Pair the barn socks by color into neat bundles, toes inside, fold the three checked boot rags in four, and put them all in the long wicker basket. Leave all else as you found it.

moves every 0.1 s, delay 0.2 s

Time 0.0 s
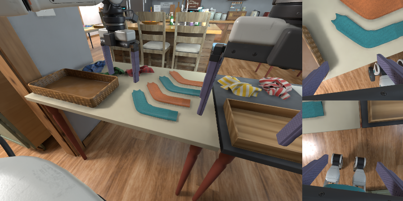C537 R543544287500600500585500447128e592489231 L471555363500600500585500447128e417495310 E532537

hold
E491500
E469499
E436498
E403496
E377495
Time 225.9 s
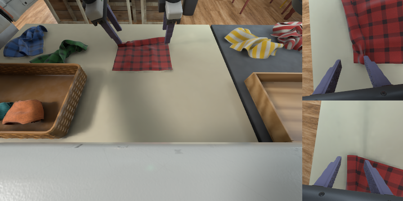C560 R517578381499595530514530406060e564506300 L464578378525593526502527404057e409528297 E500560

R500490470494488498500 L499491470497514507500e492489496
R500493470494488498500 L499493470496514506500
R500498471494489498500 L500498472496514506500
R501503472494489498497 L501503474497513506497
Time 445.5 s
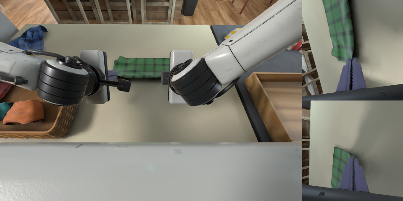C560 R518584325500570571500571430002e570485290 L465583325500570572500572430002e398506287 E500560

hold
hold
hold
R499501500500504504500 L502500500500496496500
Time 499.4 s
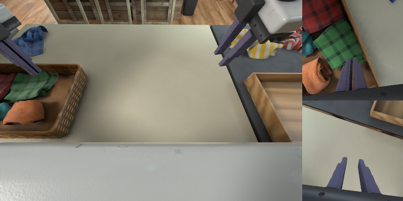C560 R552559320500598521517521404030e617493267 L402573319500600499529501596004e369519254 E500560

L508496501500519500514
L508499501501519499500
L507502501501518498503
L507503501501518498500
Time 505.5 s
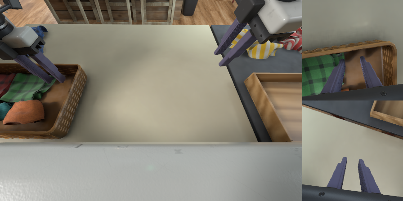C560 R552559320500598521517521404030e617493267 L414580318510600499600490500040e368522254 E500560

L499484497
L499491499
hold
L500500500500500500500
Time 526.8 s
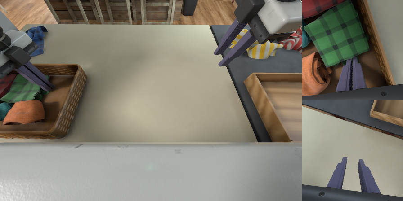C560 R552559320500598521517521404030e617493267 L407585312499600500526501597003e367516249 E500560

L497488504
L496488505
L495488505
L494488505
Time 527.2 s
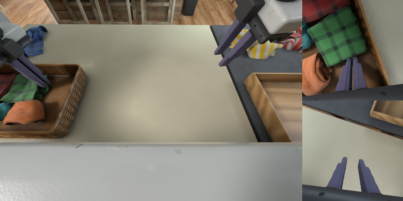C560 R552559320500598521517521404030e617493267 L406580314500600500525500597004e368515250 E500560

L494489504
L494489504
L495491504
L496494503
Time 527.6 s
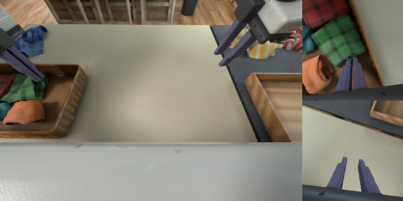C560 R552559320500598521517521404030e617493267 L403575316500600500526500597004e368513250 E500560

L498497501
hold
hold
hold
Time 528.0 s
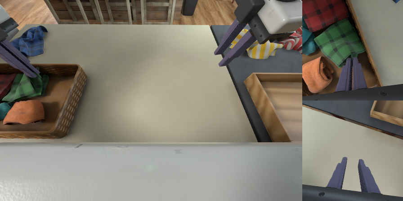C560 R552559320500598521517521404030e617493267 L402573317499600500526500597004e368513251 E500560

L499505501
L499510501
L499514501
L499516500
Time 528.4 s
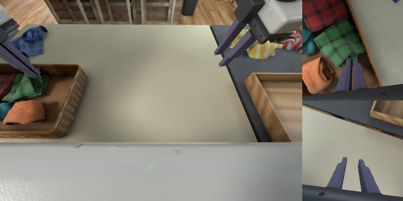C560 R552559320500598521517521404030e617493267 L402575317499600500526500597004e368514251 E500560

L499516501
L499515501
L499513500
L499511499
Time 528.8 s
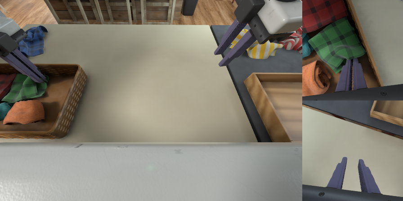C560 R552559320500598521517521404030e617493267 L401582318499600500526500597004e368515251 E500560

L500508500e500498499
L500506500
hold
L500501500
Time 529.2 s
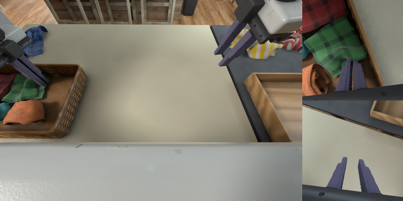C560 R552559320500598521517521404030e617493267 L401585317499600500526500597004e368515251 E500560

L500501499500498500500
L501501497500497500500
L501501494500497500500
L501501493500497500500
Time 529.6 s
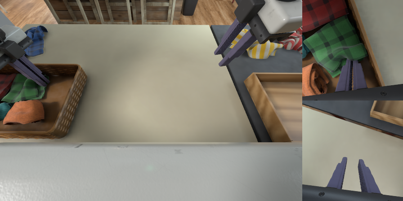C560 R552559320500598521517521404030e617493267 L401585317499600500523500597004e368516250 E500560

L500501492500497499500
L500501492500497499500
L501501492500497500500
L501501493499497500500
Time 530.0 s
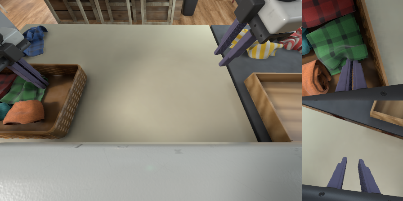C560 R552559320500598521517521404030e617493267 L402585314500600500519500598004e366517247 E500560

L500501494499497500500
L500501495500497500500
hold
L500500498
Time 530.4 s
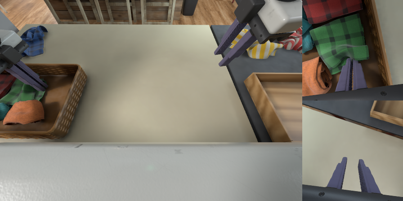C560 R552559320500598521517521404030e617493267 L402585311500600500514500599004e366518245 E500560

L500497498
L499493498
L499488498
L499485497
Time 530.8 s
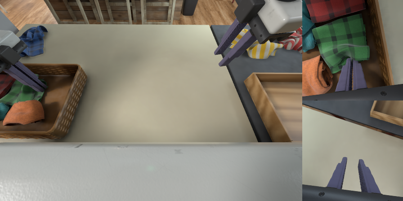C560 R552559320500598521517521404030e617493267 L402584311500600500514500599004e366518245 E500560

L499484496
L498485496
L499488497
L499490498
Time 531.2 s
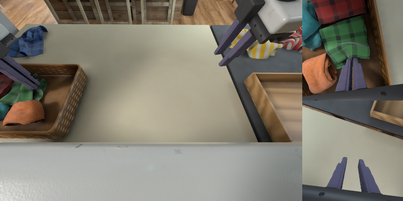C560 R552559320500598521517521404030e617493267 L401577309500600500514500599004e365518243 E500560

hold
hold
hold
hold
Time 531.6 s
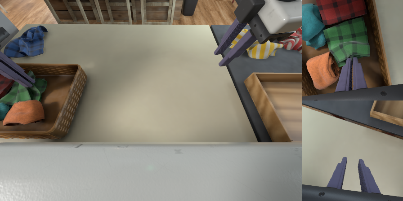C560 R552559320500598521517521404030e617493267 L401575308500600500514500599004e365518243 E500560

L500502502
L500505504
L499508505
L499509505
L499509506
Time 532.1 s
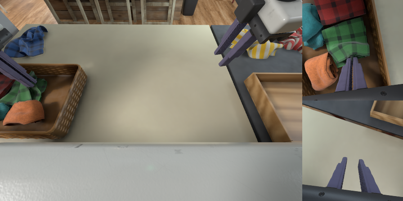C560 R552559320500598521517521404030e617493267 L401577310500600500514500599004e366517244 E500560

L499509506
L500509506
L502508506
L502508505
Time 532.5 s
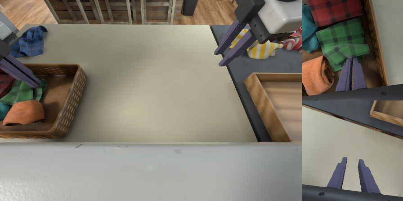C560 R552559320500598521517521404030e617493267 L400581312500600500514500599004e366517246 E500560

L503507504
L505505503500499500500
L506503501500497500500
L507503500500497500500
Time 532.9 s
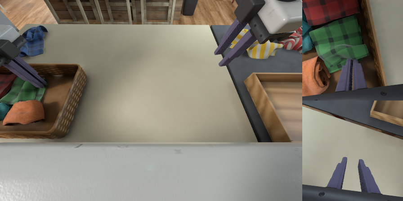C560 R552559320500598521517521404030e617493267 L402584314500600500513500599004e367517248 E500560

L508502500500497500500e502495504
L507502500500497500500
L506501500500497500500
hold
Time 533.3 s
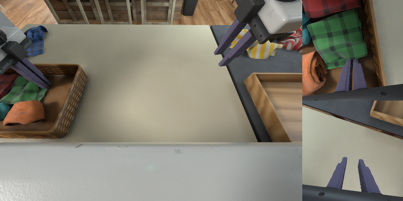C560 R552559320500598521517521404030e617493267 L405585314500600500509500600004e367516250 E500560

hold
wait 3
L500502500
L500504500500500500507
L500503501
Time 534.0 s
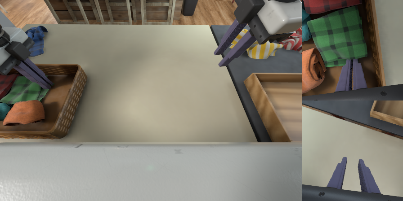C560 R552559320500598521517521404030e617493267 L406585314500600500507500600004e368516250 E500560

L500502503500500500511
L500502503
L500502503500500500505
L500502504
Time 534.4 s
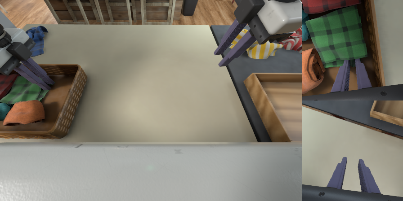C560 R552559320500598521517521404030e617493267 L406586315500600500507500600015e368516251 E500560

L500502504500500499505
L500502503
L500502503500500500505
L500502503
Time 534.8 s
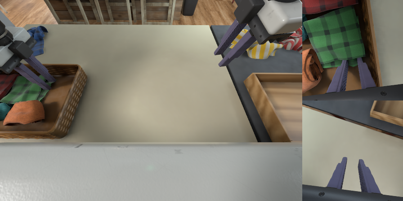C560 R552559320500598521517521404030e617493267 L406586317500600500507500600025e368515252 E500560

L500502503500500500505
hold
L500502502
hold
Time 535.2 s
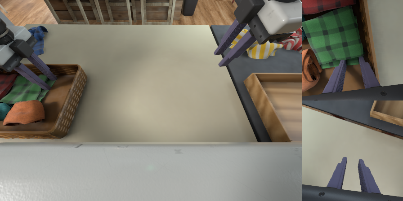C560 R552559320500598521517521404030e617493267 L406586318500600500507500600035e369515253 E500560

L500501500500500500505
L500494499
L501484498500500500505
L502475498
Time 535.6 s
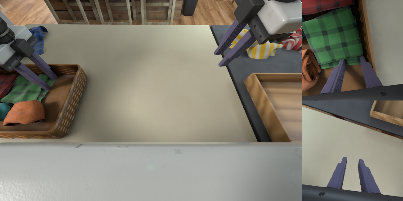C560 R552559320500598521517521404030e617493267 L406585318500600500507500600040e369515253 E500560

L503472497500500500505
L502474497
L501479498e502491499
L501489499
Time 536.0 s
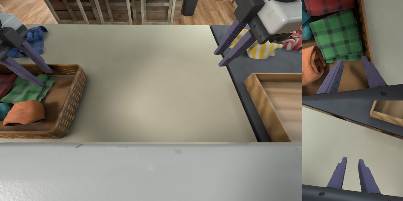C560 R552559320500598521517521404030e617493267 L407575317500600500507500600050e369512252 E500560

hold
L500500500
hold
L500499501501501500497
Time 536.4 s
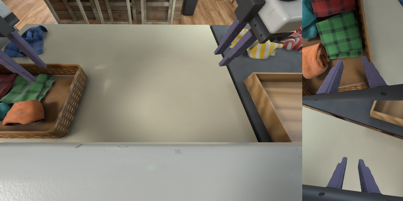C560 R552559320500598521517521404030e617493267 L407570316500600500507500600050e370510252 E500560

L499493503502506500497
L497487505503511500500
L495481507503513501497
L494478509504514501497
L494479510504514501500
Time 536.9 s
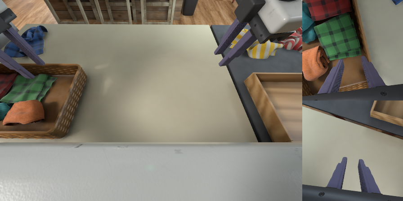C560 R552559320500598521517521404030e617493267 L406566318500600503518497598045e369510252 E500560

L493483511504513501500
L491489513504514501500
L488494516504515502500
L486497518505515503500
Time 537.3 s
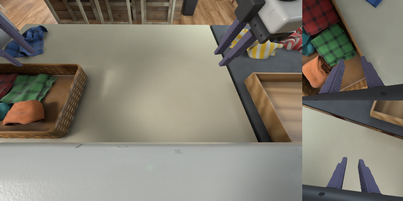C560 R552559320500598521517521404030e617493267 L403558323500600509538492592044e370509252 E500560

L486498519505515503500
L485498520505515503500
L484498521505515503500e501498501
L483498521506515503500
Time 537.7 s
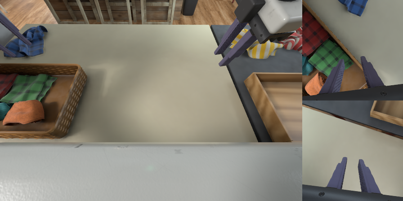C560 R552559320500598521517521404030e617493267 L397556330499599516559488580044e370509253 E500560

L484498521506515503500
L485499520505515503500
L486499519505515504500
L487500518506514504500
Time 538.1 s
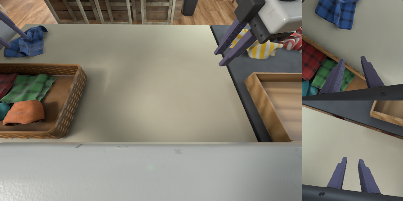C560 R552559320500598521517521404030e617493267 L390556340500597524576485563044e371509254 E500560

L487501518506513505500
L487502518506512505500
L488502518505512505500
L488503518505512505500
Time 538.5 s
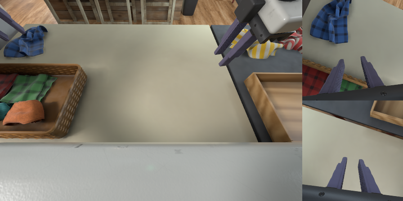C560 R552559320500598521517521404030e617493267 L384556348499595532589486544044e371510255 E500560

L489503517506512505500
L490503515506512505500
L490502514506512505500
L492502511506512505500e498500496
